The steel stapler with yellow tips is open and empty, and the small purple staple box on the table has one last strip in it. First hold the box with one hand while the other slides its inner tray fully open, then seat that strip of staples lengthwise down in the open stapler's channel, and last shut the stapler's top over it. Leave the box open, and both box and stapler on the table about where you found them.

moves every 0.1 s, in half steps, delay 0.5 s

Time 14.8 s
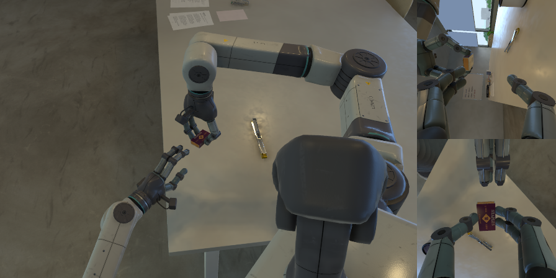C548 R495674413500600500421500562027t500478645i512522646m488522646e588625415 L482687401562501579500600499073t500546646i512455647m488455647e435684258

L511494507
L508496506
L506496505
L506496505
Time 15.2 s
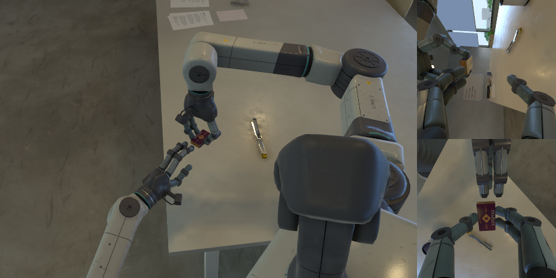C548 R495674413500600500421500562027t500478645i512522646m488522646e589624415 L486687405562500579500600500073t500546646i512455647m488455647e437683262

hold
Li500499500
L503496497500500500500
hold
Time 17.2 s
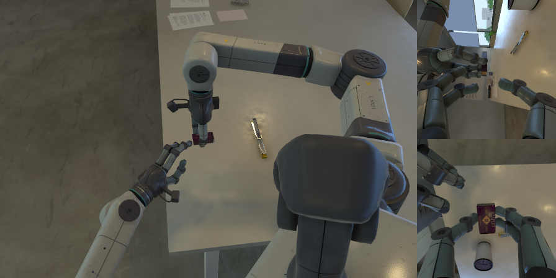C548 R495674413500600500494500600027t500478645i512522647m488522646e589625415 L484677399562500579500600500042t500527629i512456646m488481631e430678258

R499498496502600499500 Li500509485
R499496498500600500500 Lt500500501i500510488m500499500
R499496498500600500500 Lt500500501i500510494
R501496498500600500500e496496501 L504496501t500499500i500509498
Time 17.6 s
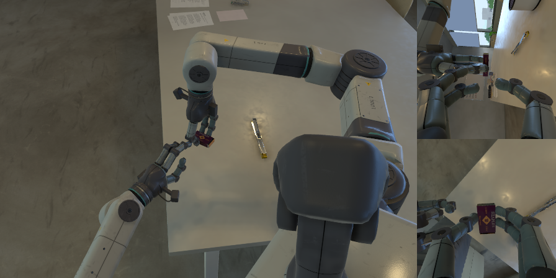C548 R495673413500600500562500579026t500478645i512522647m488522646e589625415 L484676399562499579500600500033t500521629i512460646m488482630e429677258

R501498496500598500500 L511496507t500502500i500505500m500501500
R501496498500584500500 L515496514t500496497i500503498m500505498
R501498498500570500500 L518496519t500500499i500502500m500500501
R499496498500550500500 L516498518i500501500m500499500
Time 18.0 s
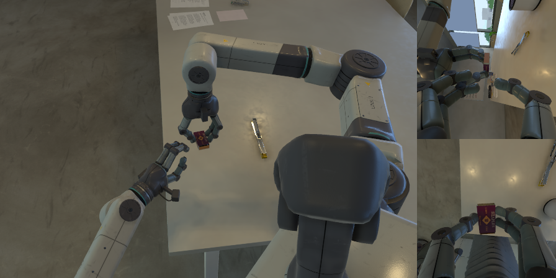C548 R495674413500600500598500520026t500478645i512522647m488522646e588625415 L484676399562500579500600500028t500521630i512470631m488482630e429677258

R501496496500532500500t500506499i500494498m500494498 L512496511t500496499i500505499m500503499
R501496496 Lt500500501i500501501m500499500
R501496496500506500500 Lt500499500i500501500m500499500
R499496498 Lt500502501i500501501m500497501
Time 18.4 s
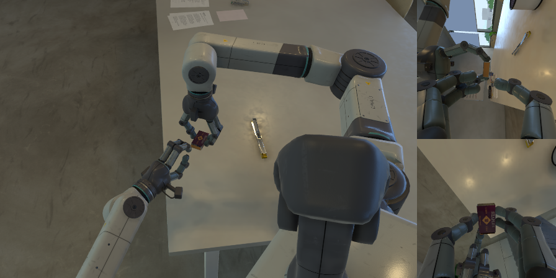C548 R495674413500600500590500456026t500478645i512522647m488522646e588625415 L487676402562500579500600500022t500520628i512477630m488484630e430677261

Lt500501501
hold
Li500501500
hold
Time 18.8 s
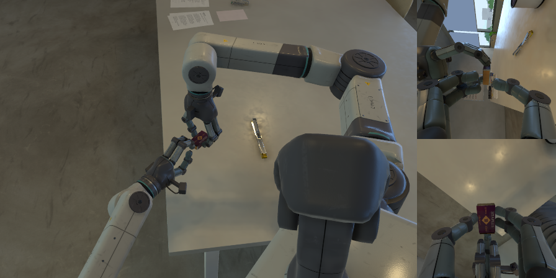C548 R495674412500600500579500439027t500478646i512521646m488521646e588625415 L488676405562500579500600500020t500519629i512480630m488484630e432677264

L501496498
hold
L502496499
L502496501e500498508
L506496505e502496512
L508496506
L508494506
L505494503
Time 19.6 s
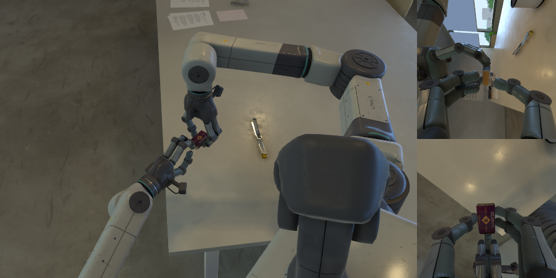C548 R495674413500600500579500438027t500477646i512521646m488521646e588625415 L488676405562500579500600500021t500520630i512481630m488482631e432677264

hold
L499496498
hold
Rt500507498i500495499m500496499
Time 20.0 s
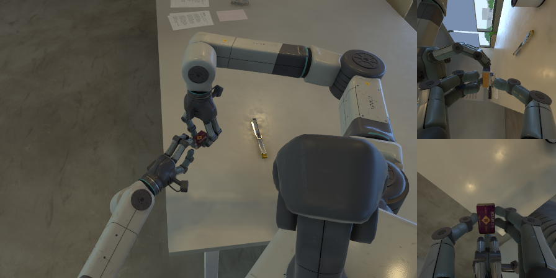C548 R495674413500600500579500438027t500477646i512521646m488521646e588625415 L490676406562500579500600500021t500520630i512481630m488482631e432676265

Lt500497500i500503500m500503500
Lt500495500i500505500m500505500
Lm500505500
Lt500496500i500505500m500505500
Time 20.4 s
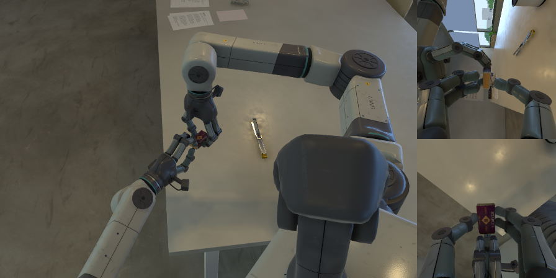C548 R495674413500600500579500438027t500477646i512521646m488521646e588625415 L490675407562500579500600500021t500520630i512481630m488482631e432676266

Lt500497500i500505500m500505500
Lt500497500i500505500m500505500
Lt500497500i500505500m500505500
Lt500500499i500501500m500501500
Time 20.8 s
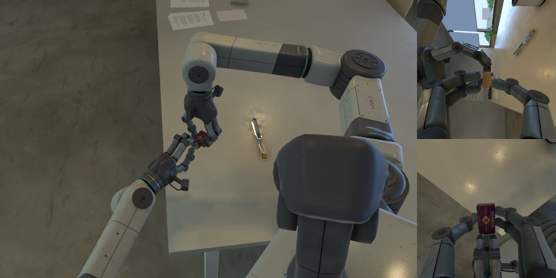C548 R495674413500600500579500438027t500478646i512521646m488521646e588625415 L490675407562500579500600500015t500516630i512484630m488485631e432676266

Lt500498498i500501499m500501499
Lt500498497i500501498m500501498
Lt500496498i500503498m500503498
Li500503499
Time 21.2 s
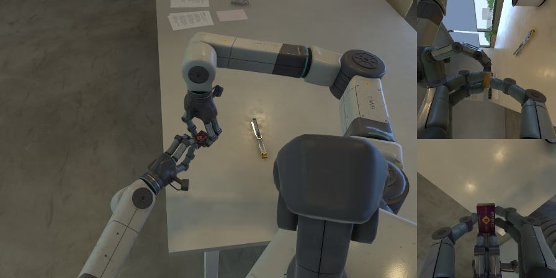C548 R495674413500600500579500438027t500478646i512521646m488521646e588625415 L490675407562500579500600500007t500514630i512489631m488490631e432676266

hold
hold
L501496496
L498496494
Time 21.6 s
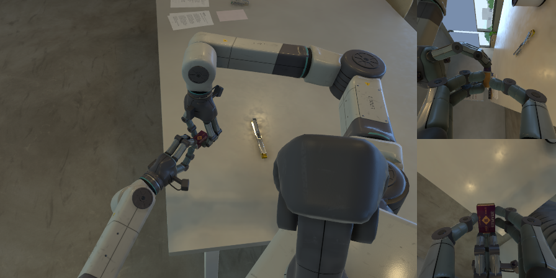C548 R495674413500600500579500438027t500478646i512521646m488521646e588625415 L490675407562500579500600500006t500513629i512490630m488490631e432676266

L498496492
L495496491
L495498489
L494496487
L492496486
L488496483
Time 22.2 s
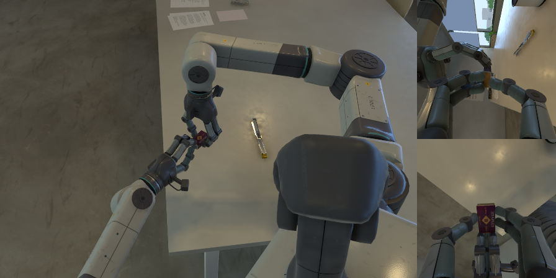C548 R495674413500600500579500438027t500478646i512521646m488521646e588625415 L490675407562500579500600500005t500513629i512490631m488490631e432676266

L488498481
L487498479
L487496479
L488496481
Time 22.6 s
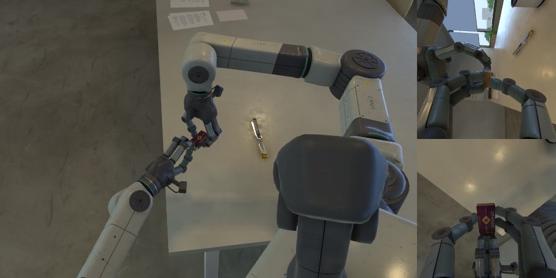C548 R495674413500600500579500438027t500478646i512521646m488521646e588625415 L488675405562500579500600500005t500513630i512490631m488490631e431676265

L488496483
L491496484
L495496489
hold
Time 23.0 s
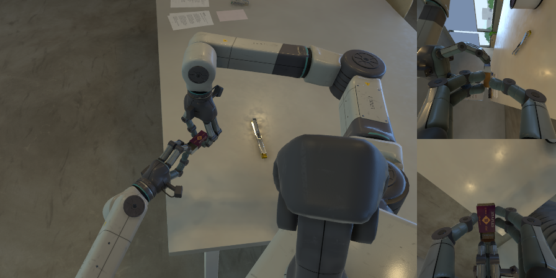C548 R495674413500600500579500438027t500478646i512521646m488521646e588625415 L486676401562500579500600500005t500513630i512490631m488490631e430677261

hold
hold
Lt500498499i500502499m500502499
Lt500499500i500501500m500501500
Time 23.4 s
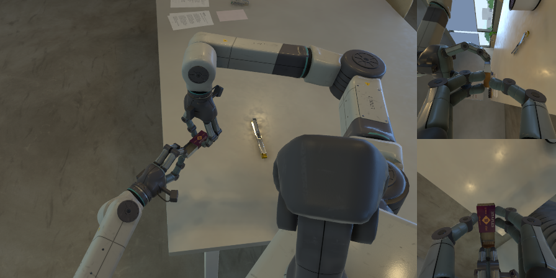C548 R495674413500600500579500438027t500478646i512521646m488521646e588625415 L483675398562500579500600500005t500513630i512490631m488490631e429677258

Lt500501500i500499500m500499500
Lt500502500i500498500m500498500
Lt500503500i500497500m500497500
Lt500505500i500494500m500494500
Li500494500m500494500
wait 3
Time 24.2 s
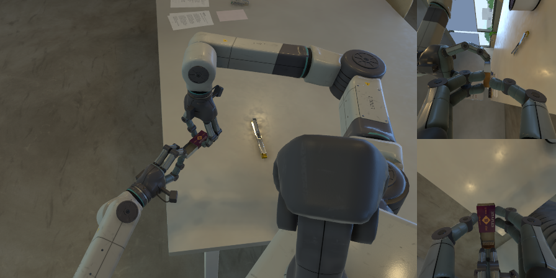C548 R495674413500600500579500438027t500478646i512521646m488521646e588625415 L483675398562500579500600500007t500514630i512489631m488490631e429677257

hold
hold
L504496505
L507496517
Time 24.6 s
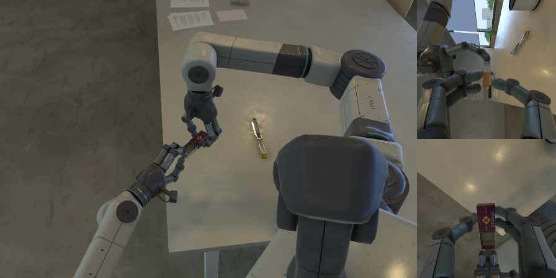C548 R495674413500600500579500438027t500478646i512521646m488521646e588625415 L483675398562500579500600500017t500518630i512484631m488484631e429677257

L513496529e512496534
L517496535e517494541
L516500531
L513504523
L510510514
L506510505
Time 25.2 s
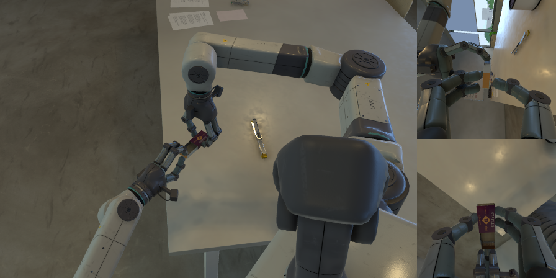C548 R495674413500600500579500438027t500478646i512521646m488521646e588625415 L484675400562500579500600500019t500519630i512483631m488483631e430678259

L502508499
L499506498
R501498498495500504500 L501500498498500501500
R502500499490500509500 L501496498495500504500
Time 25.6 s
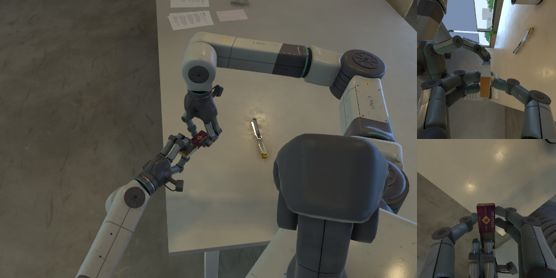C548 R495674413500600500579500438027t500478646i512521646m488521646e588625415 L487676407562500579500600500019t500519630i512483631m488483631e433677266

R504502501482500516500 L501492498492500507500
R504504501473500521500 L499490498488500510500
R504506501470500524500 L501488498487500512500e457432517
R502506501470500524500 L501490498487500512500e458426519
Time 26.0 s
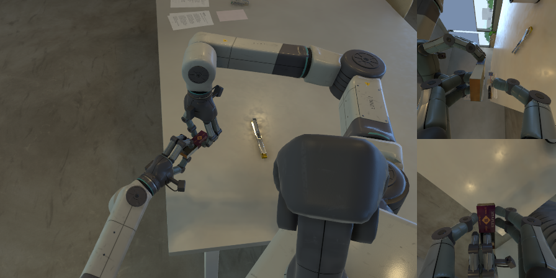C548 R495674413500600500579500438027t500478646i512521646m488521646e588625415 L487679408562500579500600500019t500519630i512483631m488483631e435679267

R502504499470500526500 L501490496486500510500e466428519
R502506499468500526500t500508497m500496499 L501490496486500510500e475434520
R502504499472500523500 L501490498486500510500e482442518
R501506498474500518500 L501492498488500510500e490458516
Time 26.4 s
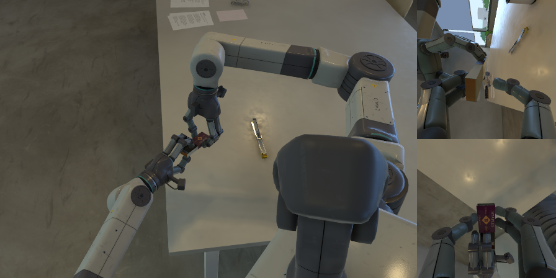C548 R495675413491599488579500439027t500478646i512521646m488521646e594626414 L487678408562506578496600495019t500519630i512483631m488483631e430672268

R501502496485500513500
R501498498495500504500
R501494496508500493500 L503500495503500497500
R499490496521500485500 L503500495508500493500
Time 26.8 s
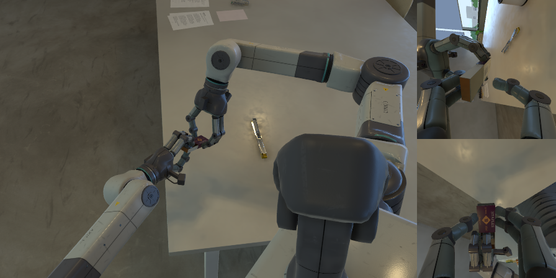C548 R495676413474590466579500439027t500478646i512521647m488521646e602627411 L487677408561519577488598485019t500519630i512483631m488483631e422657271

R499488496527500479500 L501502496512500490500
R499486496530500476500 L501502496514500490500
R498488494532500476500 L501502496515500489500
R498486494532500476500 L501502496515500489500
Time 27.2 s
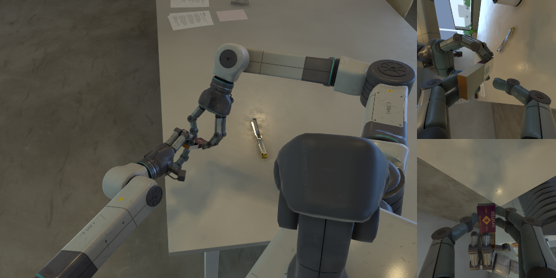C548 R495677413466583456579500439026t500478645i512522647m488522646e605628409 L487677408560526576484597480019t500519630i512483631m488483631e420651273

R498488492530500476500e451490517 L501502498514500490500
R496488493528500477500 L503502497514500490500
R498490494523500480500 L501502496510498493500
R499492496517500487500 L499500496506498494500
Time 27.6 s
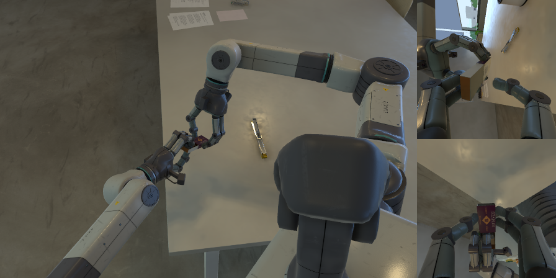C548 R495676413478593471579500439026t500478645i512522647m488522646e600627411 L487678408561516577490599487019t500519630i512483631m488483631e423660271

L501490498
R501496496503500497500 L503486495
L495476489502500499500
L485478479e484490488
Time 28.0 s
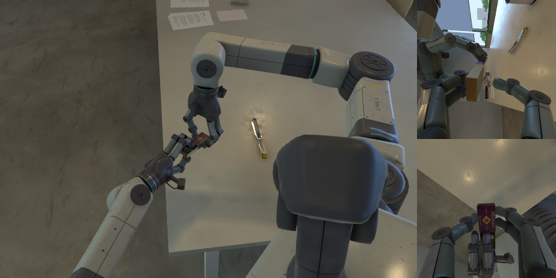C548 R495674413494600492579500439026t500478645i512522647m488522646e592625414 L487679408562504578498600497019t500519630i512483631m488483631e431674268

L475482466
L465488454
L468494455
L477494465
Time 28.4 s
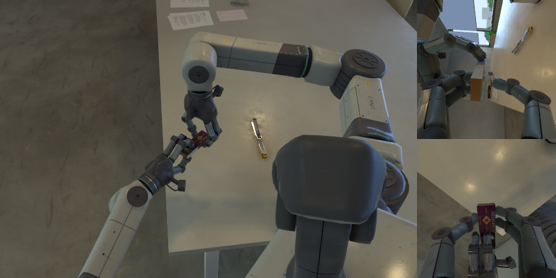C548 R495674413500600500579500438026t500478645i512522647m488522646e588625415 L487678408561500579500600500019t500519630i512483631m488483631e433677267

L490494480
hold
hold
hold
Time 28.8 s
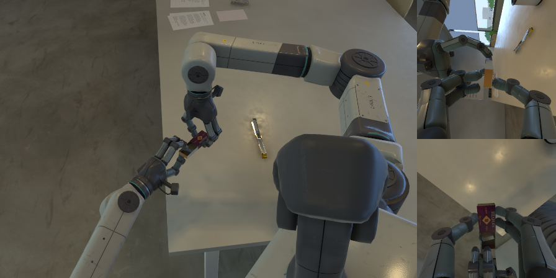C548 R495674412501600500579500438026t500478645i512522647m488522646e588625415 L483675402561499579501600500019t500519630i512483631m488483631e429675261

R509502503500498500500 L493496490
R520508511500496500500 L485496477
R538518522500494500500 L474498462
R552524532501490502500 L467496452e487502456
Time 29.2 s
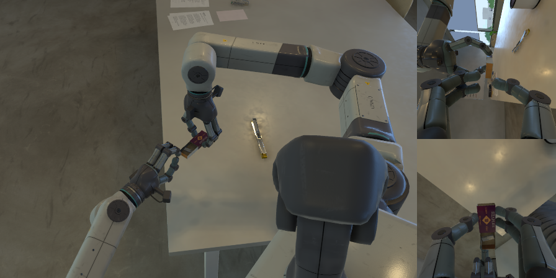C548 R495674413501600500579500438026t500478645i512522647m488522646e588625415 L479674398561499579501600500019t500519630i512483631m488483631e427676256

R570534544501486502500 L457498442e486500446
R580540551500484500500 L455494441
R588546557502484499500 L454498439
R591546560502484499500 L454498439
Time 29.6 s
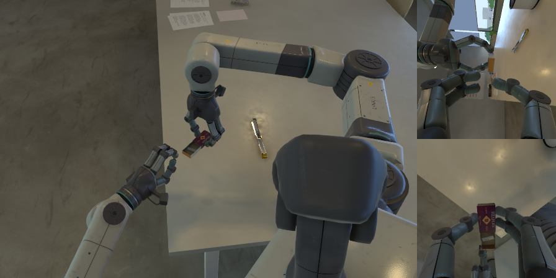C548 R497675414501600500580499440026t500478645i512522647m488522646e590625415 L477674395561499579501600500019t500519630i512483631m488483631e426676254

R588544557500484500500 L457496442
R591546558500484500500 L458496446e496498451
R591546558500482500500 L468498457
R591544560502482499500 L479496471
